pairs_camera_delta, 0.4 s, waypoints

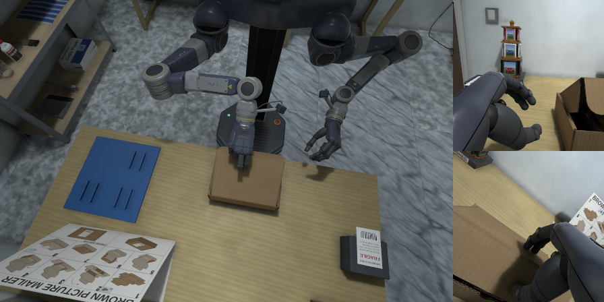R 63 22 760, -1 54 84, -18 82 -54, 58, tips 15 11 124, 24 83 126, 6 85 125, -10 40 64, -22 39 57. L 307 6 792, -64 67 38, -20 -62 76, 30, tips 15 -25 124, 24 -69 125, 7 -69 125, -10 -41 66, -22 -39 60. Base. Camera 1668, -2 -39 -92

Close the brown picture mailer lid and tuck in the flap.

R: position x=+1 y=+8 z=+22 rotation rx=-17.6 ry=-2.8 rz=+1.6 grip=-25 thumb thumb_x=+1 thumb_y=+9 thumb_z=+0 index index_x=+0 index_y=-7 index_z=+0 middle middle_x=+0 middle_y=-5 middle_z=+0 ring ring_x=+0 ring_y=+1 ring_z=-2 little little_x=+0 little_y=+1 little_z=-1 | L: position x=+13 y=-7 z=-3 rotation rx=-3.3 ry=+15.3 rz=+5.4 grip=+1 thumb thumb_x=+0 thumb_y=+0 thumb_z=+0 index index_x=+0 index_y=+0 index_z=+0 middle middle_x=+0 middle_y=+0 middle_z=+0 ring ring_x=+0 ring_y=+0 ring_z=+0 little little_x=+1 little_y=-1 little_z=-1 | base forward=+0 left=+0 turn_left=+0.0
